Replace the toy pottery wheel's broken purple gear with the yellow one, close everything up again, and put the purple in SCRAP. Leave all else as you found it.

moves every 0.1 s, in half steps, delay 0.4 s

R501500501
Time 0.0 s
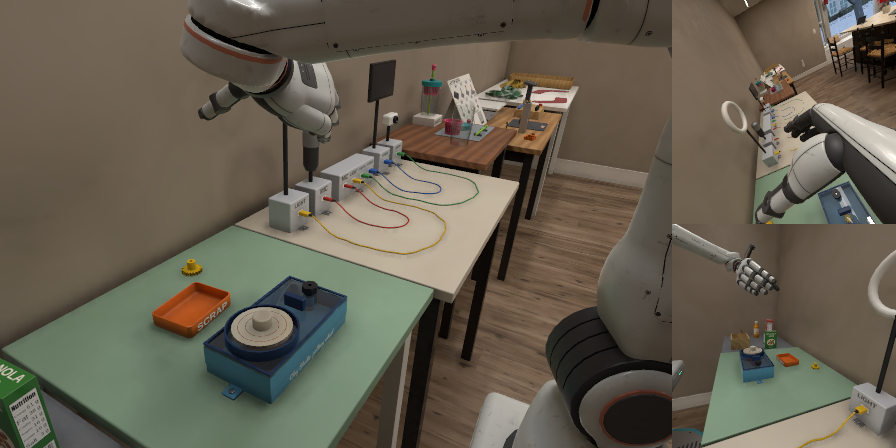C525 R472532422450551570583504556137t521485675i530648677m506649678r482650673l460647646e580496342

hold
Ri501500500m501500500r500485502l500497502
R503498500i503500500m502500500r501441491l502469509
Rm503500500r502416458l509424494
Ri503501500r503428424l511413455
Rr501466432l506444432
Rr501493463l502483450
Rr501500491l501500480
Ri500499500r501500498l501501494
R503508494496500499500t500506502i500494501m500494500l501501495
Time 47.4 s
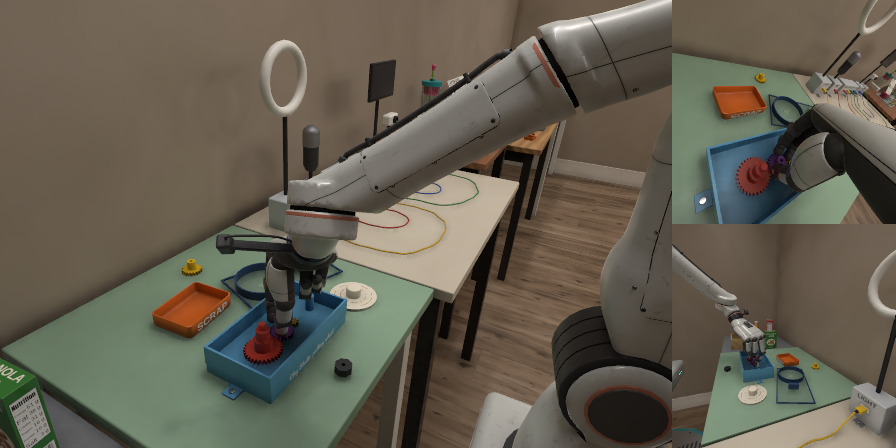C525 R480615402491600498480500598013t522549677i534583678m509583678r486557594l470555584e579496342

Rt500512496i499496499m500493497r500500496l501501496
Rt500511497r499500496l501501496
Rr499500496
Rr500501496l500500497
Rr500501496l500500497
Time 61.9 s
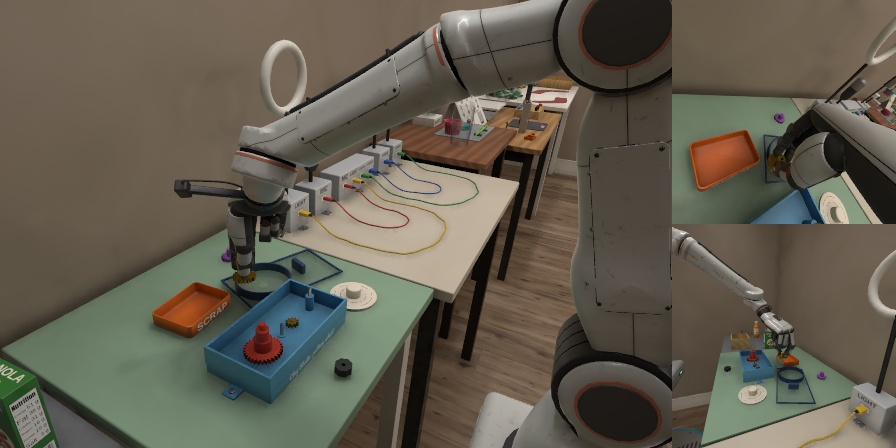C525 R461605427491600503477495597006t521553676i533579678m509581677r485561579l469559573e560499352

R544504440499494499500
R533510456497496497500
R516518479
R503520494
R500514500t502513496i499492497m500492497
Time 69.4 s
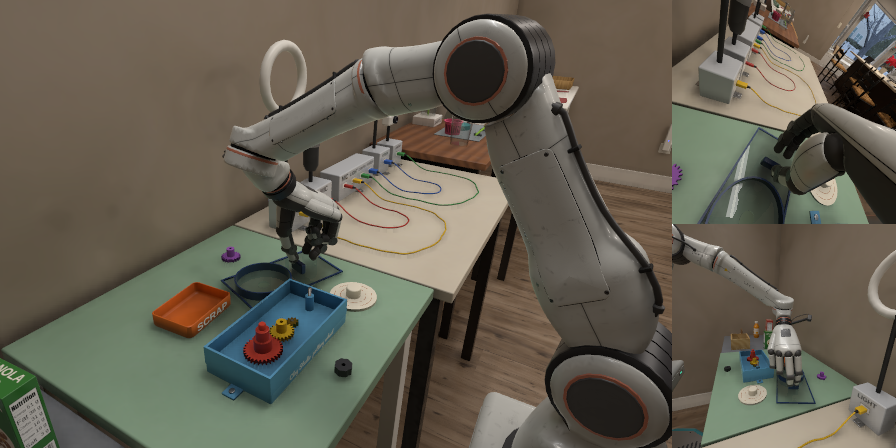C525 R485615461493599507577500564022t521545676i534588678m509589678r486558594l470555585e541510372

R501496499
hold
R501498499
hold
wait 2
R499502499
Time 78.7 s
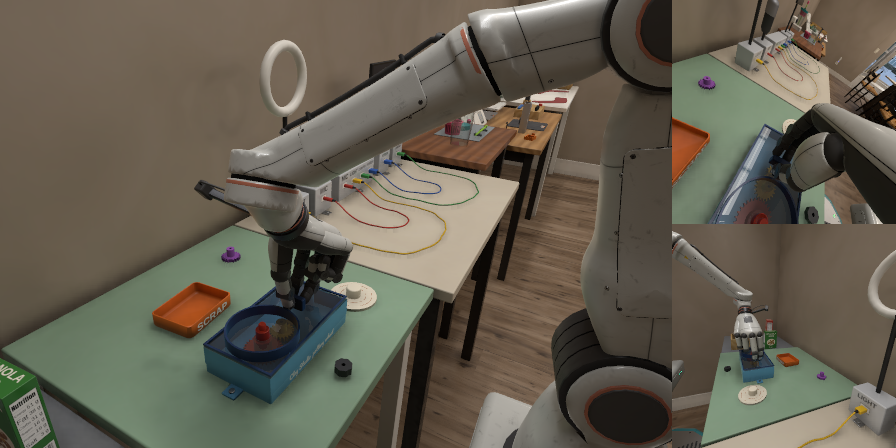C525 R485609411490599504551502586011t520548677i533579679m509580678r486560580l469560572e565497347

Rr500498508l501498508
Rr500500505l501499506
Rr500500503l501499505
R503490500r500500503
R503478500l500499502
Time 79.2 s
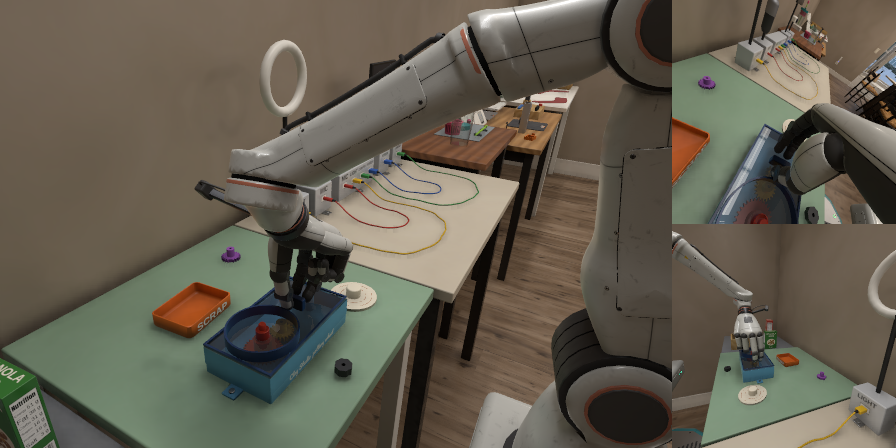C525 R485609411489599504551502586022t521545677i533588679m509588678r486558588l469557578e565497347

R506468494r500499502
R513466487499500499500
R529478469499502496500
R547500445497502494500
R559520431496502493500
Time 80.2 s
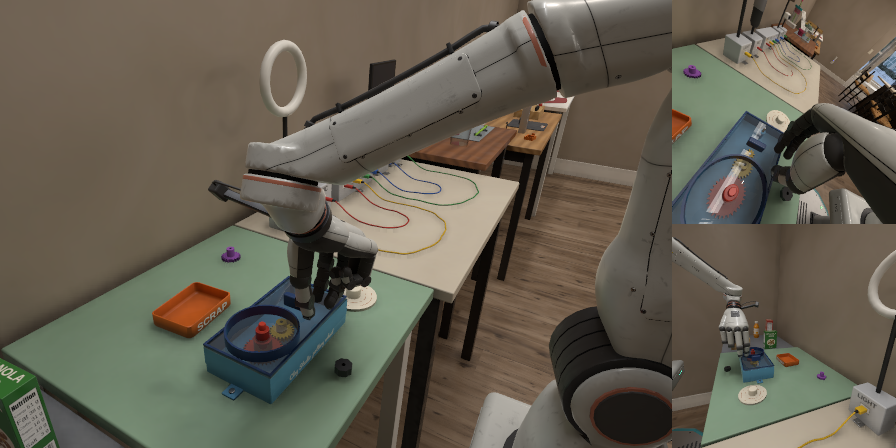C525 R496605398494600502553501585022t521545677i533588678m509588678r486557594l469555585e576496343

R516520485
R506508494497500497500
hold
R501500501
hold
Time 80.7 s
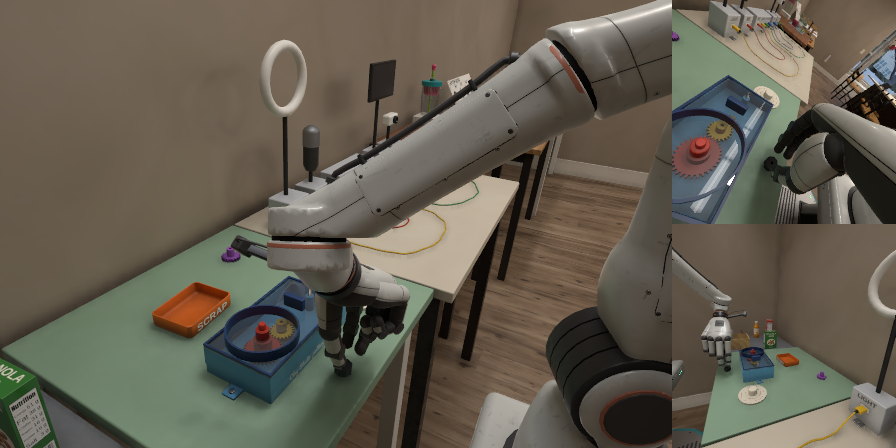C525 R507616385499600501554500584022t521545677i533588678m509588678r486557594l469555585e580496342

R500502503t500495500i500505500m500505500
R497504506
R496506504
R497508503m500502500
R497510503
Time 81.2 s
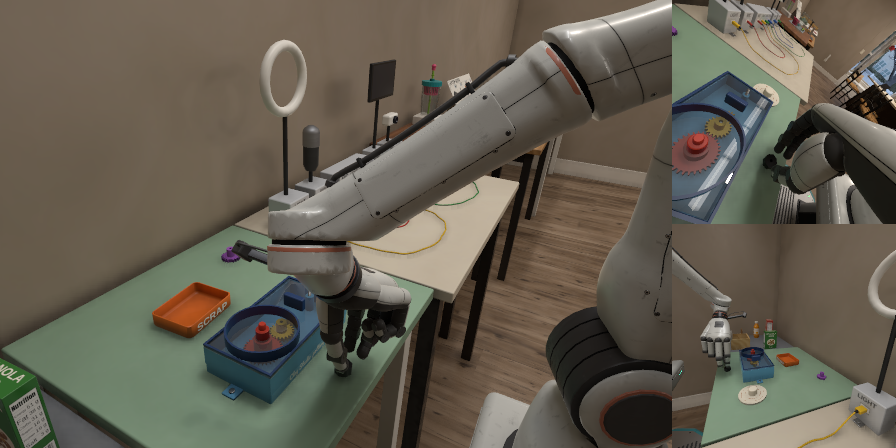C525 R508617384500600500555500584022t521545677i533588678m509588678r486557594l469555585e580496342

R499510504
R499508501
R499508501
R499510501
R499510501
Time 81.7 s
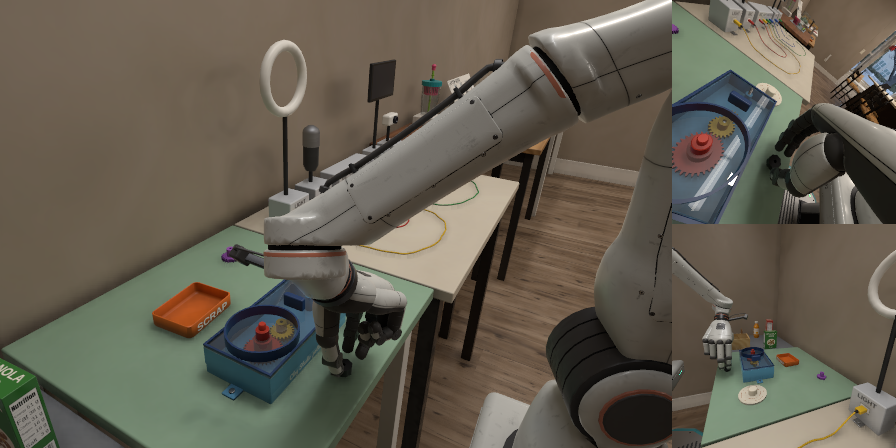C525 R507619386500600500555500584032t521540677i534593678m509593678r486557594l469555585e577496342

R499508501
R499508501
R500508503
hold
hold
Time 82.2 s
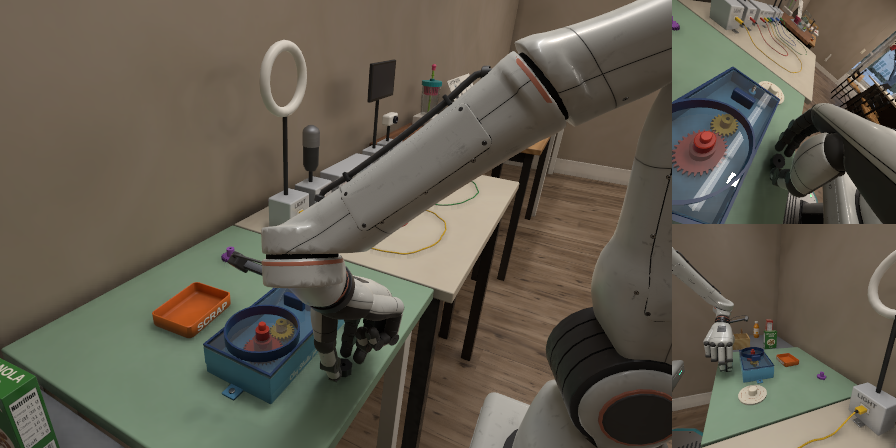C525 R506622386500600500555500584032t521540677i534593678m509593678r486557594l469555585e574496343

hold
Rt500505500i500494500m500495500
Rt500506500i500493500m500490500
Ri500493500m500495500
Rt500501500i500495500m500495500
Rt500505499i500497499m500499499r500500499l501501499
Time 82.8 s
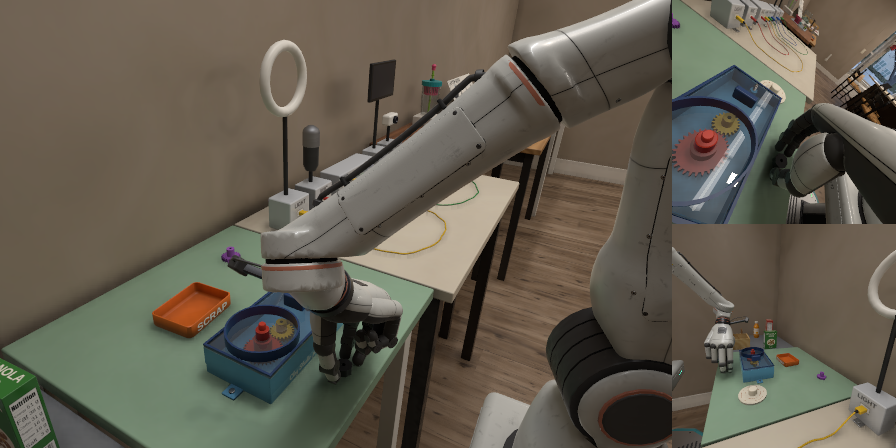C525 R506623386500600500555500584032t521540677i534592679m509593678r486557594l469555585e573496343

Rt501511497i499495498m500496498r500500496l501501497
Rt502517495i499494497m500494497l501501496
Rt501512496i499496498m500495497r500500496
Rt501510497m500496498r500500496l501501496
Rm500495498r500500496
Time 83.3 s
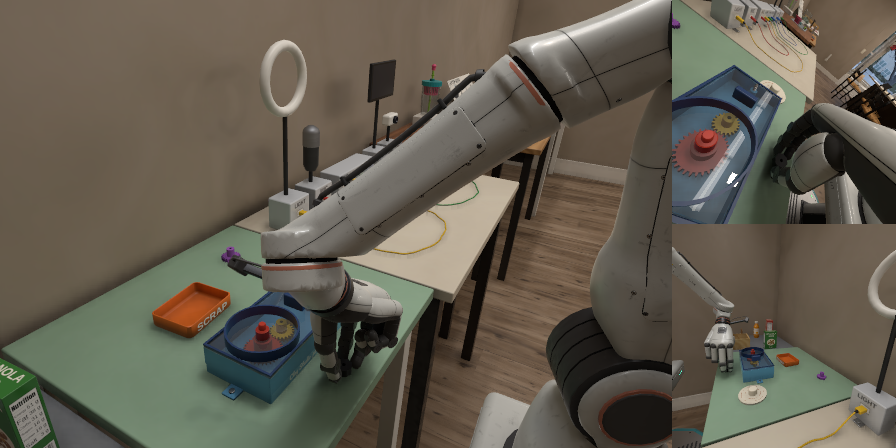C525 R506623386500600500555500584022t521543677i534585679m509587678r486557594l470556584e573496343

Rt501509498r500501496l501501497
Ri499495499r500501496l500501497
hold
Rr499501496l500501497
hold
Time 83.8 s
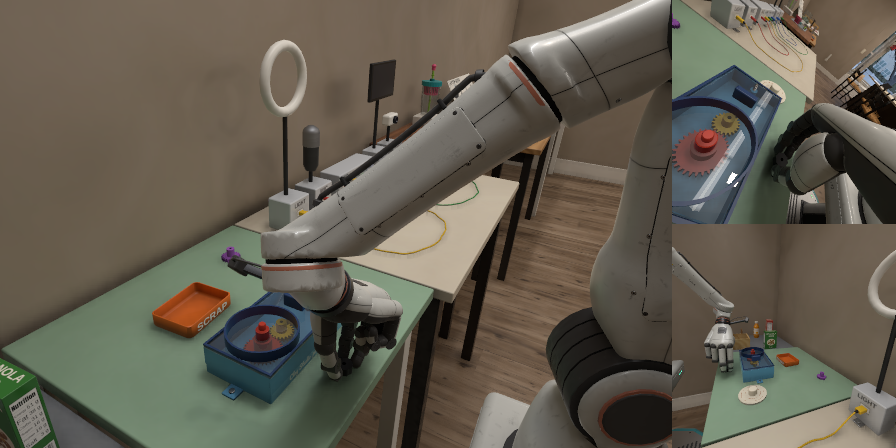C525 R506623386500600500555500584020t521546676i534586678m509587678r486557587l470557578e573496343

Rr499501497l500501497
R500500503
Rr500502498l500501498
hold
hold
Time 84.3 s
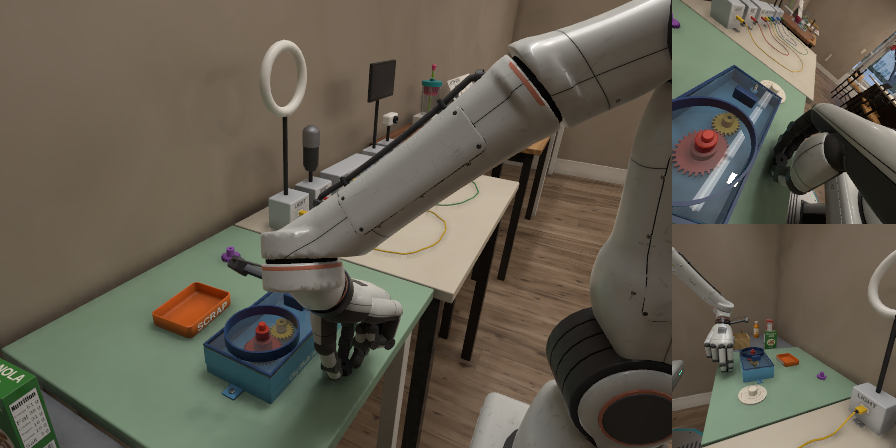C525 R506623386500600500555500584020t521545676i534585678m509587678r486558582l469559574e573496343

R501486499r500502499
R500470500
R499458507500494500500
R493452518500486500500t502511497m499495498
R481446544500470500500t502512497i499494498m499494498
R471446568499454501500t502514496m499493497
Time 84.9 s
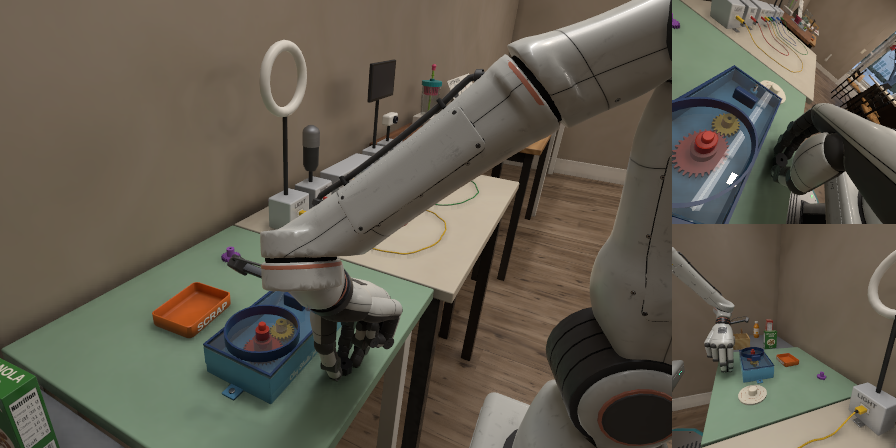C525 R506622386500600500555500584020t521545676i534585678m509587678r486560580l469560572e573496343

R468452579499446501500i499493498
R467462580501444501500
R463466585503442503500
R463474585503446503500
R468488573503458503500
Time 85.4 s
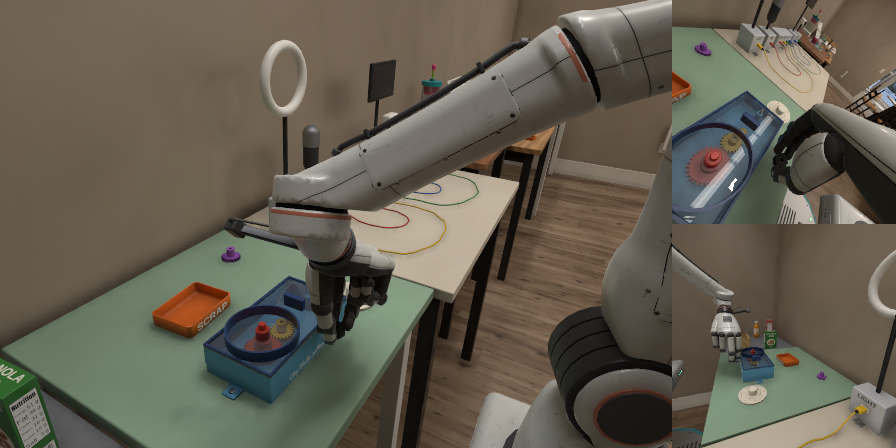C525 R501609395500600499534501594020t522545676i534585678m509587678r486561579l469560572e584496341

R477502556503474503500
R488514531503488503500
R497522508
R501516499503500503500
Rt501512497i499494498m500495498
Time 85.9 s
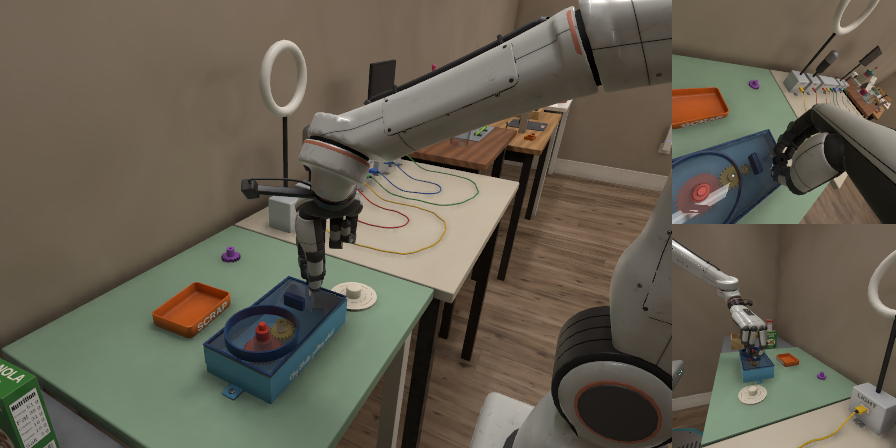C525 R492601417501600498485502599020t522546676i534585678m508587677r486561579l469560572e584496339

Rt501509498i499496499m500496499
hold
hold
R500500497m500495498
R501502496
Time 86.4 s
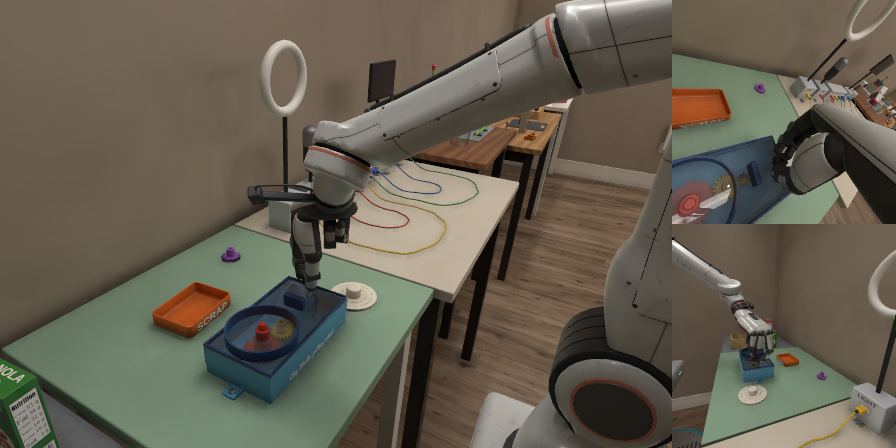C525 R490605421500600500479500598020t522546676i534585678m508587678r486561579l469560572e581496340

R501504499
R501506499
R501508499
R500510500
R501510501
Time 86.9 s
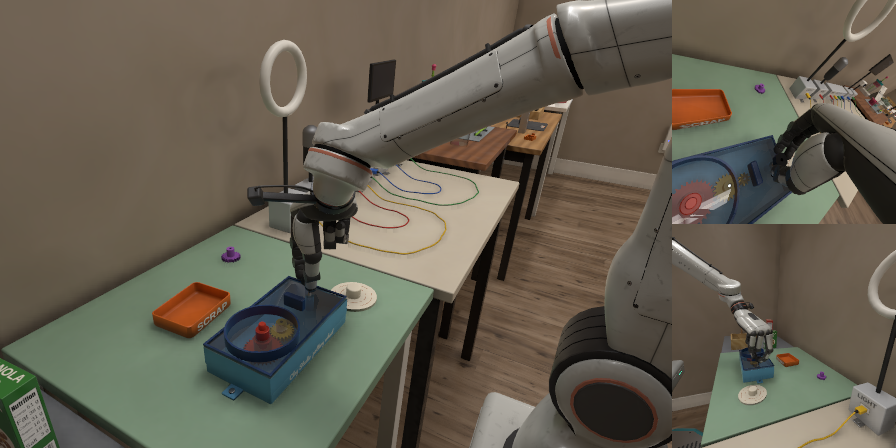C525 R490605421500600500479500598020t522545676i534586678m509587678r486561579l469560572e582496340

R501508501
R500508500
R500508500
R500500500t501511497
Rt501513496i499495498m500495498
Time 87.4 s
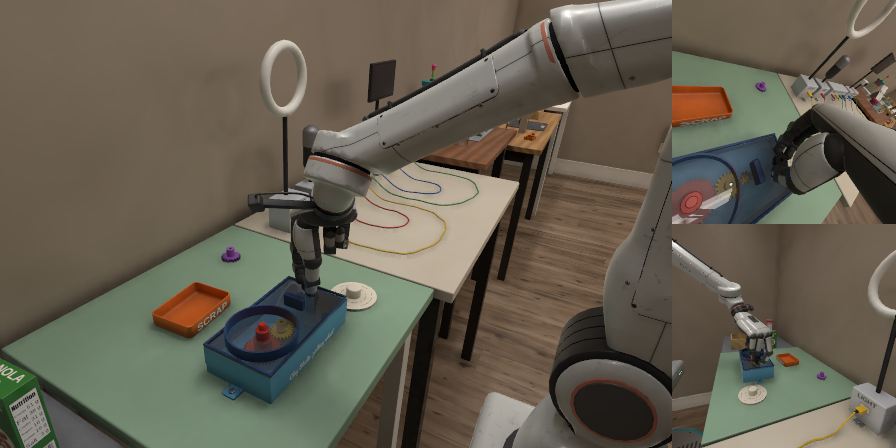C525 R490607421500600500479500598020t522545676i534586678m509587678r486561579l469560572e580496341

hold
hold
Rt501512497
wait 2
R501498501500520500500t501515496i499494498m500494498
R501498501500548500500
R501498501501572499500t501513497i499495499m500495498
R501496504500588497500t502514496i499494498m499494497
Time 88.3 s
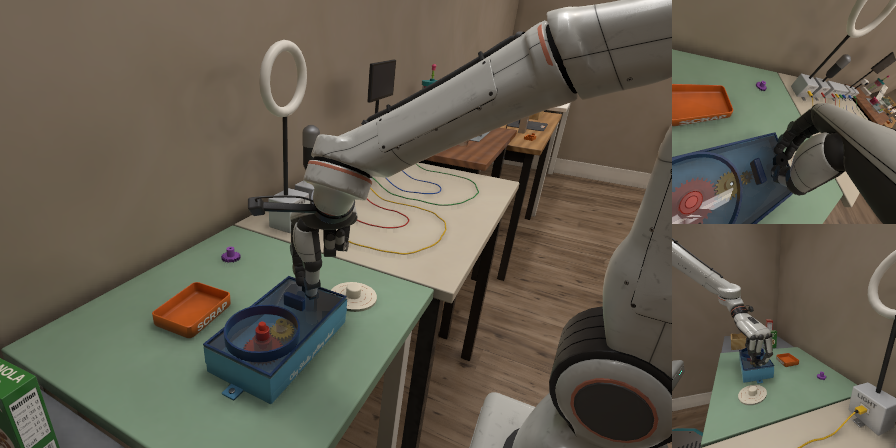C525 R490608421500600500479500598020t521545676i533585678m509587677r486561579l469560572e580496341

R501496504500594497500
R501496504500594497500
R501496504500594497500t502515496m500494498
R501496501499596499500
R501496501499596499500
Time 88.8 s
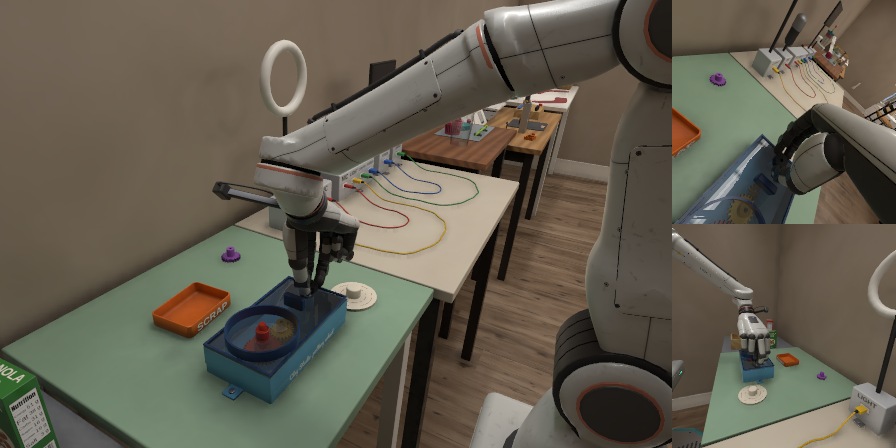C525 R490608421499600500538501592020t521545676i533584678m509587677r486561579l469560572e569497347

R501496501499596499500
R501496501499590499500
R501496501499578499500
R501494501497554500500
hold
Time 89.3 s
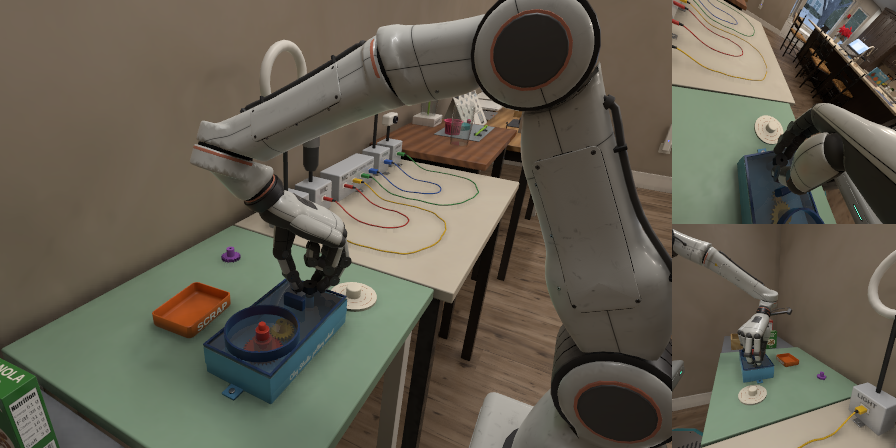C525 R491608421499600501596500527020t521545676i534585678m509587678r486561579l469560572e546504359

R503496500499504501500
hold
Rt503513496
R504494499500500497500t501506498i500497499m500496498
R509492497499500490500t500499500i500501500m500501500
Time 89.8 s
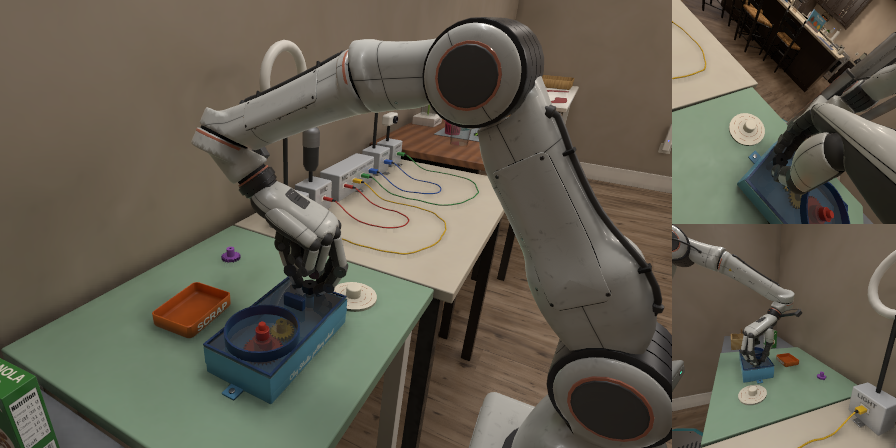C525 R491608422500600500597500477019t521546676i534585678m509588678r486561579l469560572e538511369

R514494503497500489500
R523496511499500490500t500501500i500503501m500503501
R530498516499500493500t501502499i500503500m500503500
R532500510t502504499i500504500m500504500
R535500502t501507498i500504500m500504500
R537500492t499509497
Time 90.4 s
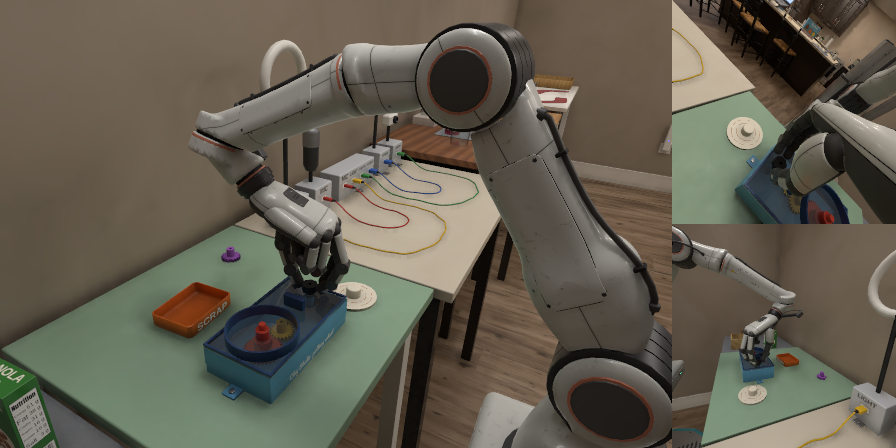C525 R493608422506600499597494477027t520539677i534586678m509588678r486561579l469560572e536512370

R531500478t497510497
R519500465t495509498
R500500460
R486500463t493500500
R478500477t495496501
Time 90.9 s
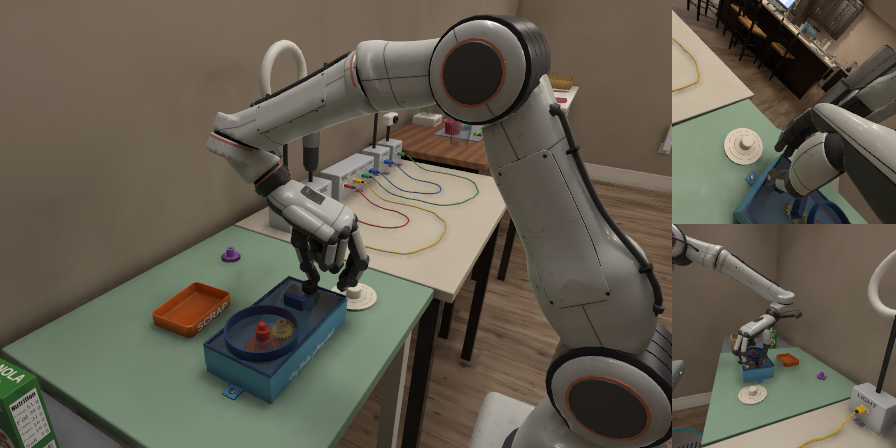C525 R501607424508600498597492477032t525539676i534591678m509593678r486561579l469560572e540511370

R472500491t497494501
R470500504t499492502
R474502514t501490502
R483502522t503489503
R490502530t505489503
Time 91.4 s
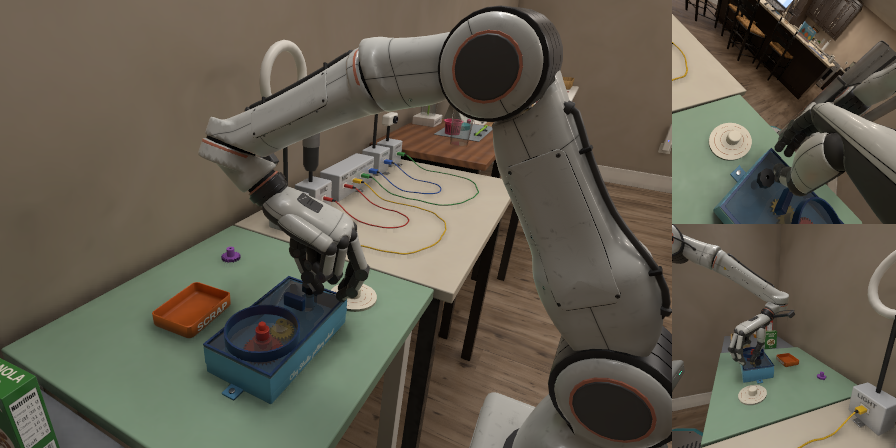C525 R499607416509600498597491477023t518548674i534591678m509593678r486561579l469560572e541509367

R503502531t508493502r501500500l499500500
R514500528t508498501
R524500521t507502500
R528500512t505505499r499500500l501500500
R531498500t502506499l501500500
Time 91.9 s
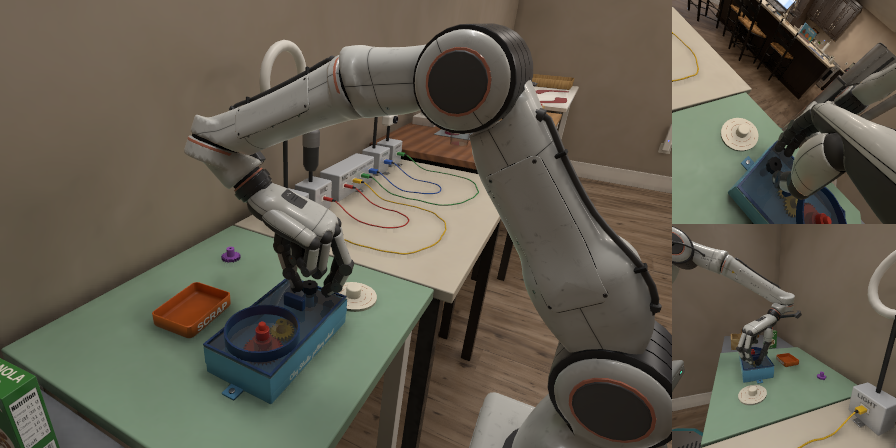C525 R493608420509600498597491477035t516536677i534591678m509593678r486561579l469560572e536513370

R534498492t500508499
R528498480t498509498
R517498469t495510498
R502500462t493507498
R488500462t491502499
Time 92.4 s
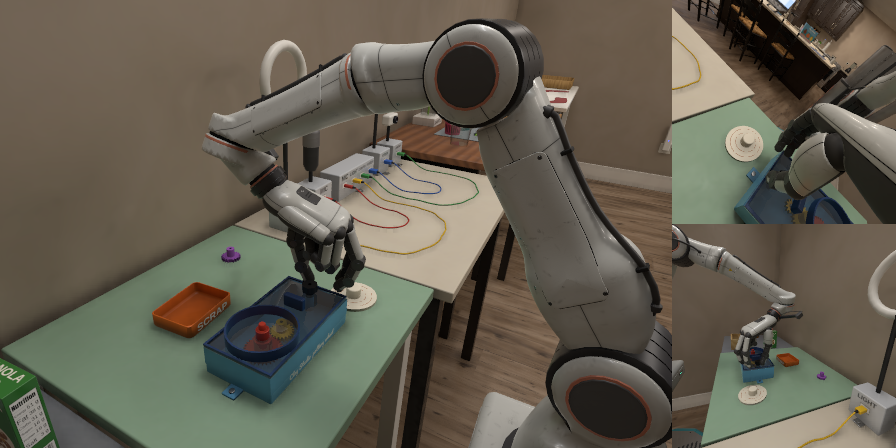C525 R499608424508600498597492477038t526533678i534591678m509593678r486561579l468560572e538511371

R476500476t493498500
R469500491t494494501
R467500504t496491502
R472500514t499489503
R481502521t502488503
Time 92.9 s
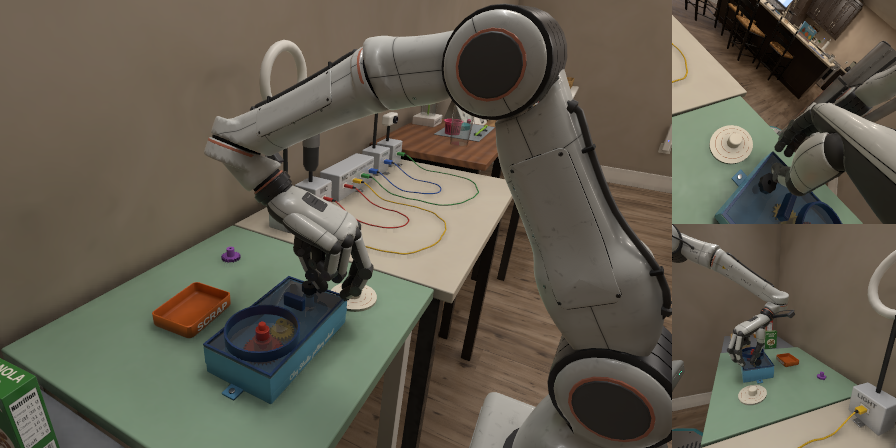C525 R500607416508600499597492477022t522549674i534591678m509593678r486561579l468560572e542508367

R491502528t505489503
R503502531t507492502
R514500528t508497501
R522500520t507501500
R528498512t506505500
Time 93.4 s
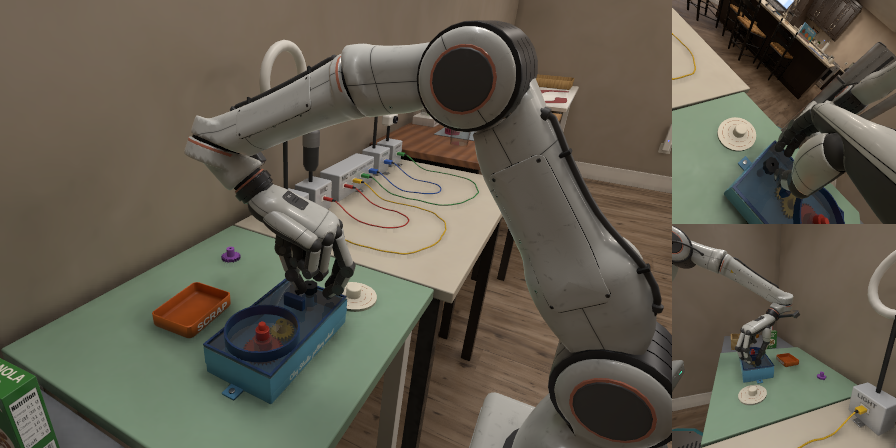C525 R493608418509600498597491477031t514540676i534591678m509593678r486561579l468560572e536512369

R530498502t503507499
R534498492t501509499
R528500480t499511498
R517498469t496511498
R502498462t494507498
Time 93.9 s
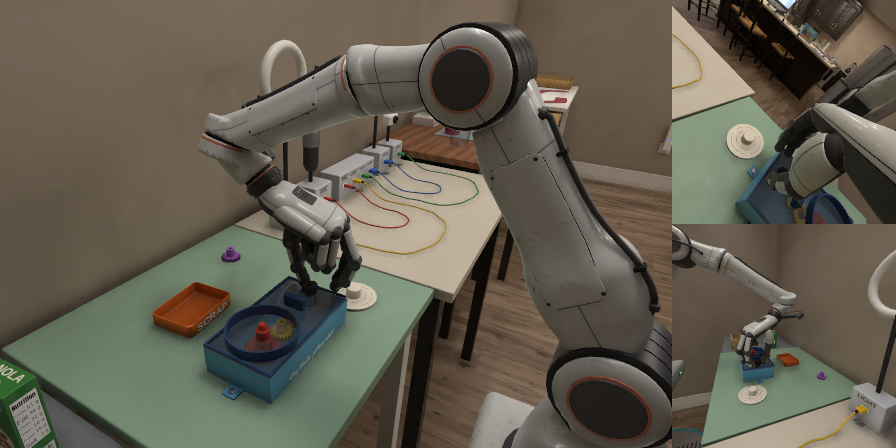C525 R497608424508600498597492477040t524531678i534591678m509593678r486561579l468560572e537512371

R488500462t492502499
R476500476t493498500
R469500491t494495501
R469500505t495491502
R472500514t498489503
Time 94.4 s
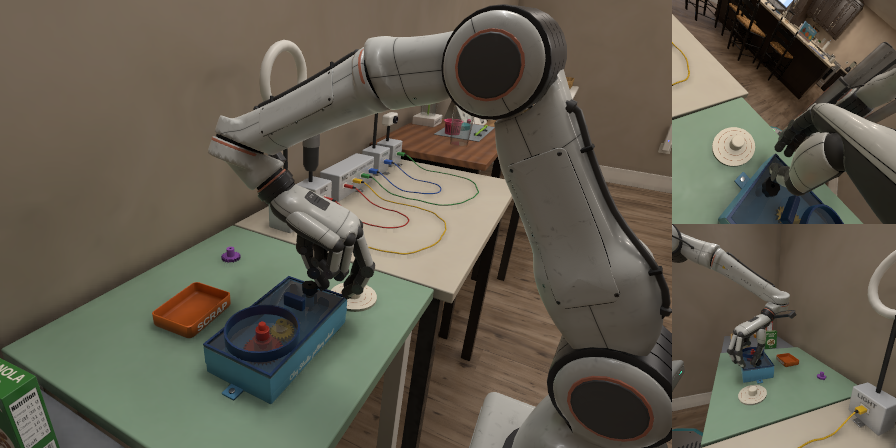C525 R502608418508600499597492477024t525547675i534591678m509593678r486561579l468560572e542508368

R480500522t502487503
R488502528t505488503
R498502524t507492502
Rt508497501
Rt506501500
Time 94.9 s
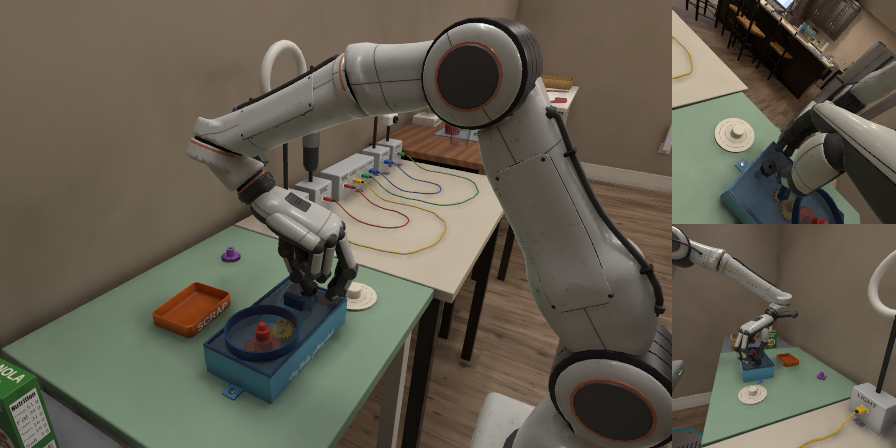C525 R494607417509600498597491477026t514545675i534591678m509593678r486561579l468560572e537511368

Rt504503500
Rt502504500
Rt502505499
Rt501506499
R506500506t501507499
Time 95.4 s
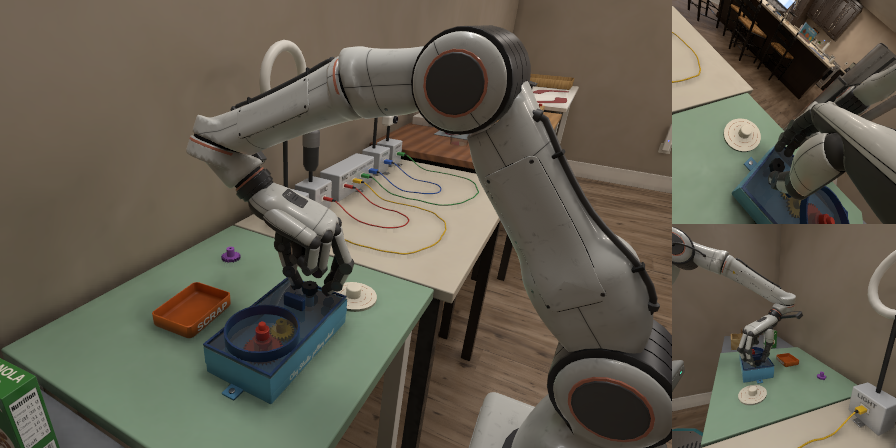C525 R493608421508600498597491477037t522534677i534591678m509593678r486561579l468560572e535513371

R508498509t500507499
R510498510t500508498
R511498509t501509498
R511500509t501510498
R514498506t501512498
R516498504
R516500502t500513497
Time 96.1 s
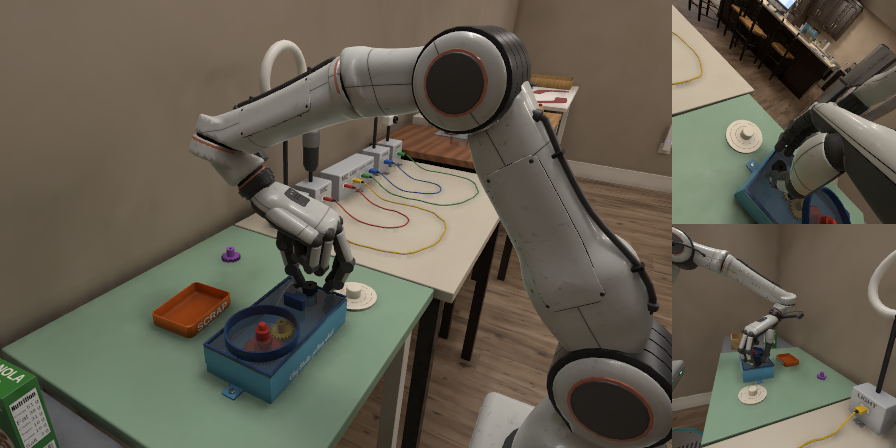C525 R494608423508600498597491477036t521535677i534591678m509593678r486561579l468560572e536513371

R516500499t498513497
R514498497t497512497
R514498494t496509498
R514500492t495506498
R514500492t494504499
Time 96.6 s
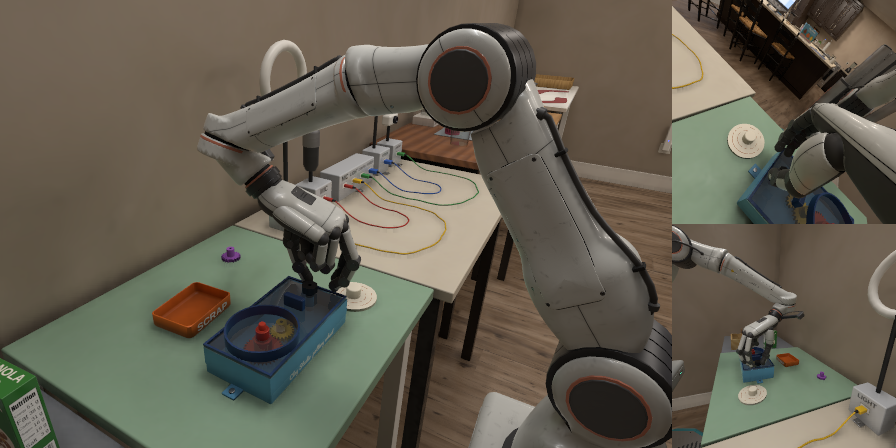C525 R497608425508600498597492477032t524539677i534591678m509593678r486561579l468560572e537513372

R513500493t493500500
R511500492t493498500
R513500490t492498500
R510500487t492499500
R506500483t491500500
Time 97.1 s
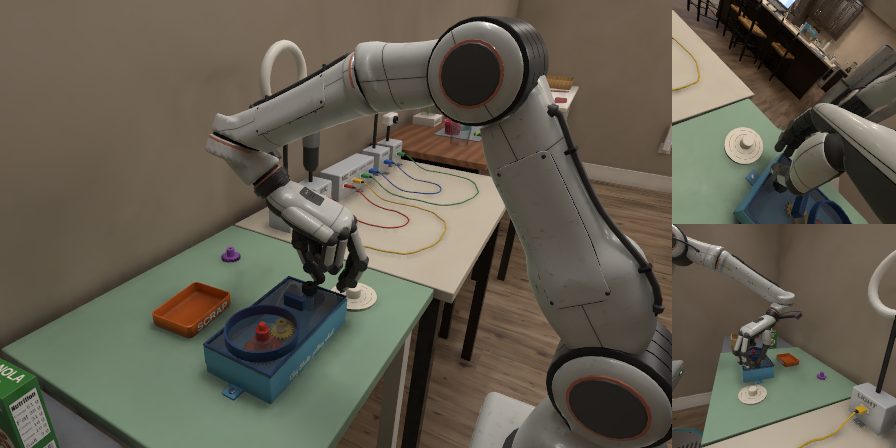C525 R500608424508600498597492477024t524547675i534591678m509593678r486561579l468560572e539511371

R503500480
R501498499500500500500t489501499
R497500503t487501498
R499500499t488501498
Rt490499499
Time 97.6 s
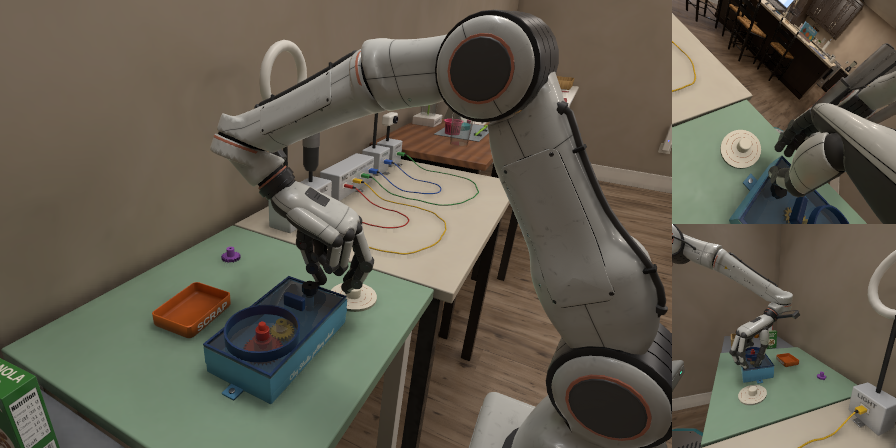C525 R502608423508600499597492476030t525541677i534591678m509593678r486561579l468560572e541510370

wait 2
R500496497497496500500t490499500
R506490500497490500500
R510484499497454500500t490498499
R511480497499414501500t492499499
R506484497500396503500t504499501i500501500r500499502l501499502
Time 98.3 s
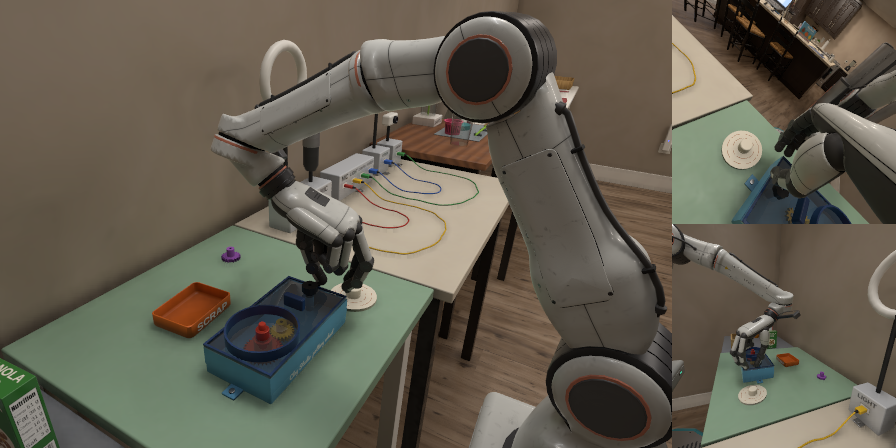C525 R502608424508600499597492476029t521542676i534591678m509593678r486561579l468560572e541510370

R497492494500394500500t509500501r500495505l502496505
R487498493500394500500t509500501i500501500r500497509l501497508
R479500493501394501500i500501500r500499505l500499505
R473498493501396501500r500500503l500500503
R468498490500400503500r500500503l501500502
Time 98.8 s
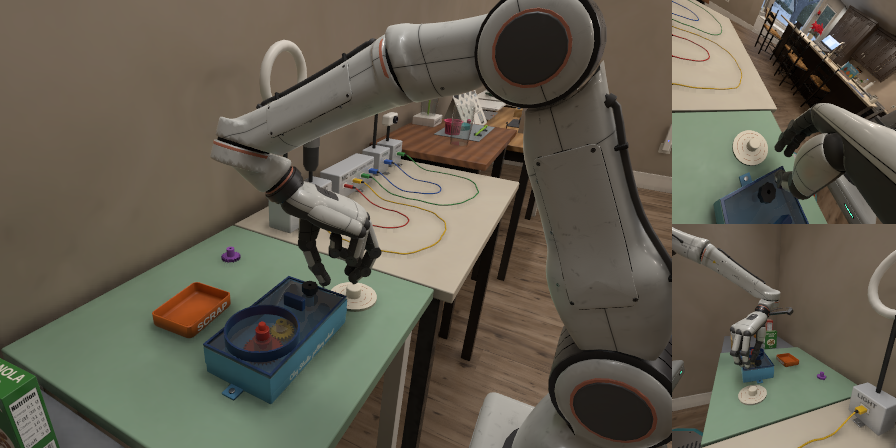C525 R504605424508600502595492529031t512540675i534591678m509593678r486561580l468559572e550503359

R466504491496406504500l501500502
R465510493490410504500r500500503l501500502
R472512494490430504500r500500503l500500502
R486512500493468504500r500500503l500500502
R496510501494492503500r500500503l500500502
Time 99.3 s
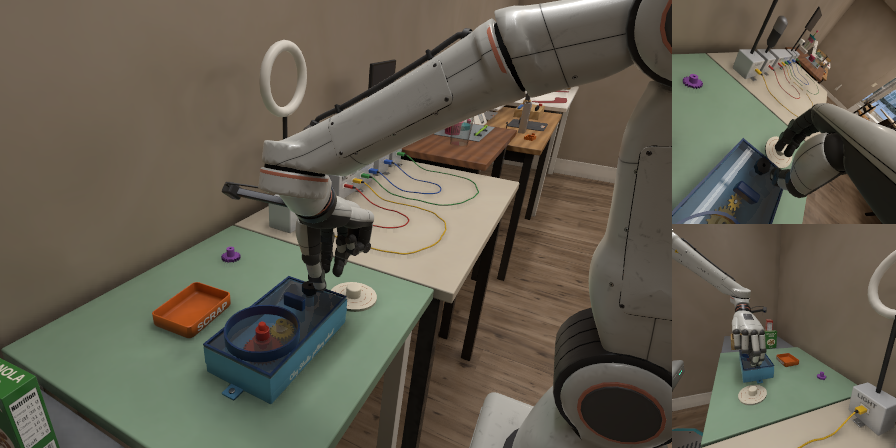C525 R497605423503600507528492596032t521540676i534592678m509593678r486557588l469556580e573496345

hold
Rl501499501
hold
hold
Rt501505500i500495500m500494500
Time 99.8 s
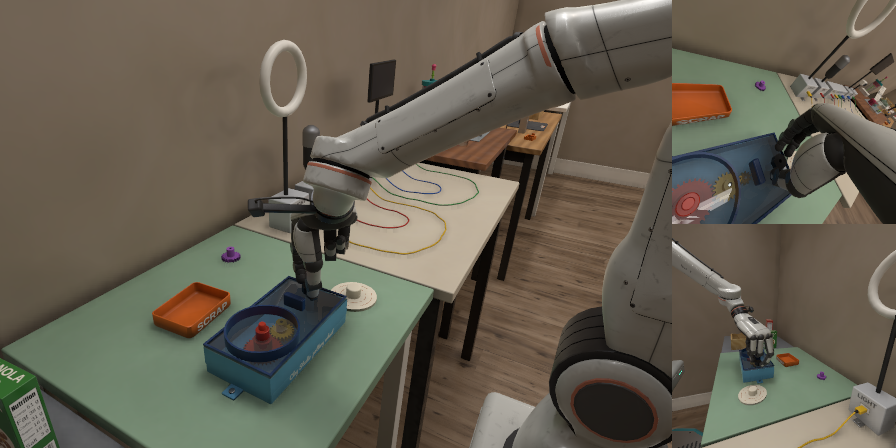C525 R491609422500600500479500598032t521540676i534592678m509593678r486557593l469556583e580496342

R501500499500502500500
Ri500495500
R501500501500502500500t500498500i500495500m500494500
Rt500498500i500495500m500494500
R500500500500506500500i500494500m500494500
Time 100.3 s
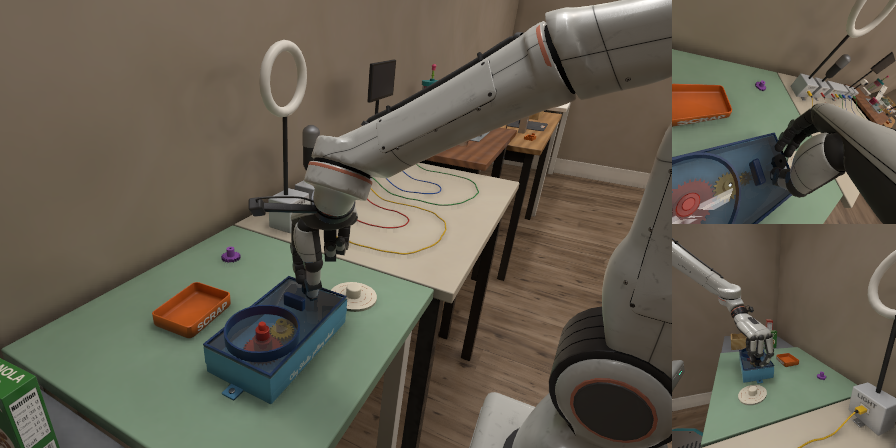C525 R491609421500600500480500598028t521542677i534590678m509590678r486557594l470555584e580496341

R500500500500530500500t500502499i500499499m500499499
R500500500500556500500t501509498i499497499m500497498r499500498l500500499
R500500500500576497500t502515497i499496498m500495497r499500496l500500496
R500498500500588497500t503517496i498494498m499492496l501501496
R499498501500594497500r500500496l501501496
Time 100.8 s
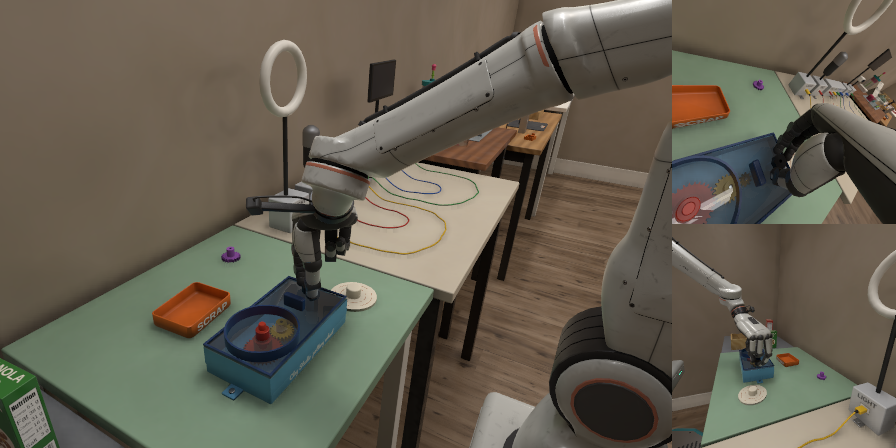C525 R491608422499600500486500599022t521541677i534584679m509584679r486557594l470555584e579496342

R499498501500596497500t505515496i499494498m499490496r500500496l501501496
R501498501500598497500t507515496r500501496
R501498501499596499500t508514497r500501496l500501497
R501498501499596499500r500501496l500501497
R500498500499596499500t510514497r500501496l500501497
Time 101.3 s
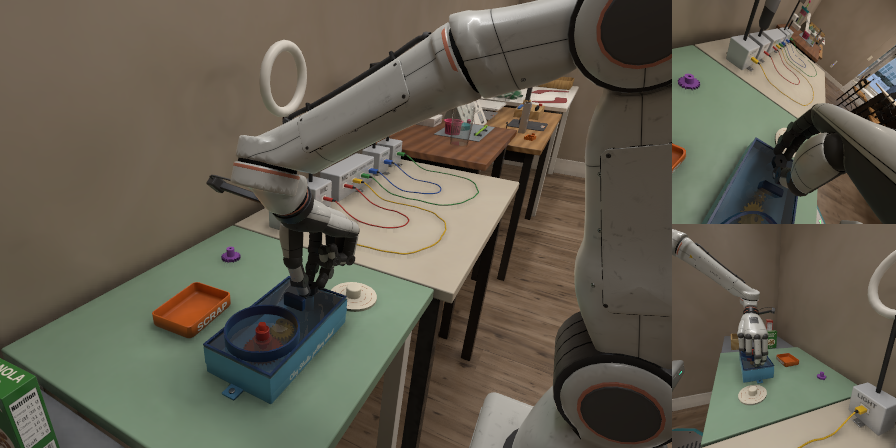C525 R491609422499600500559500581018t517544676i533583677m508584678r486557589l470556580e562498350

R499498501499588499500
R500498503500574500500i498494498r500501497l500501497
R501498501499544501500
Rm500488495r500502498l500501498
R500498500
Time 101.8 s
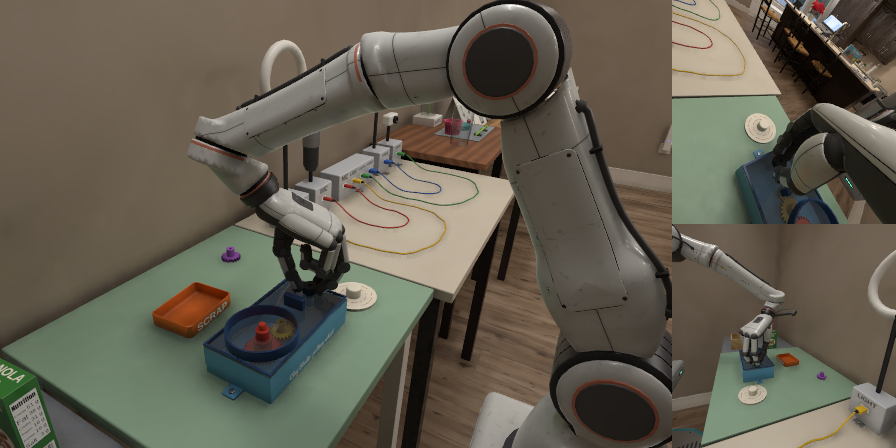C525 R491609422500600501600500504018t518545676i534583678m509585678r486558583l469558575e542507363

R500498500500502500500
Rt510513497m499488495r499502499
hold
Rt508510498i498495499m499491497r499501500
Rt503503500i499498500m500497499r500499500
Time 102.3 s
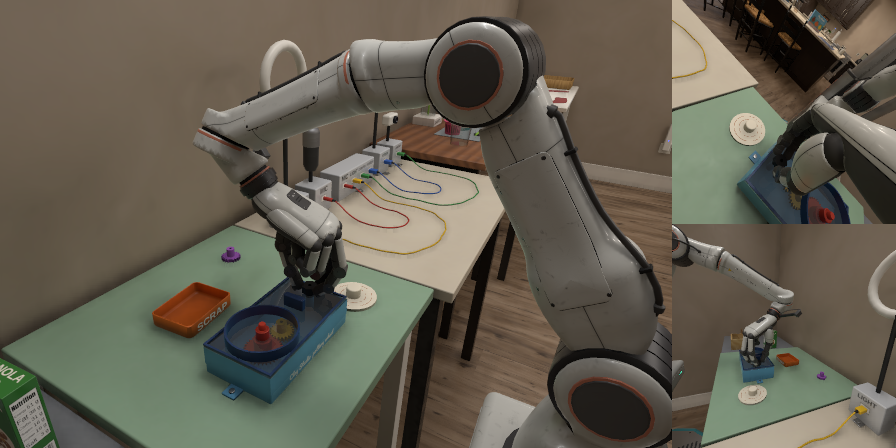C525 R491609422500600500598500478018t518545676i534583678m509586679r486560580l469559572e538511369

R500500500t500499500i500501500m501500500
Rt500499500m501501500r501499500
R501498499t500498499i500502499m500501499
R501488499t500498500i500503500m500502500
R501478499t501494500i500508500m500507499r500499502l500499502
R504468501501498501500t502495500i499510500m500508499r500496504l500499504
